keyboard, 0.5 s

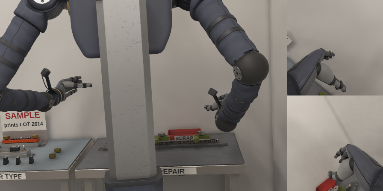R 239 343 1755, -44 16 88, 80 -37 47, 31, tips 15 14 124, 15 77 125, 6 44 74, -10 40 66, -21 39 60. L -252 250 1864, 89 -6 45, 45 11 -88, 96, tips 15 12 123, 21 -106 124, 4 -106 125, -13 -107 122, -28 -104 102. Camera 527, -1 17 99, 100 6 0

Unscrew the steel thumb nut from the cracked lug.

R> a53 f13 w25 k5 q8 l18 x3 thumb 0 -7 1 index 0 9 1 middle 0 0 1 ring 0 -1 1 little 0 0 1
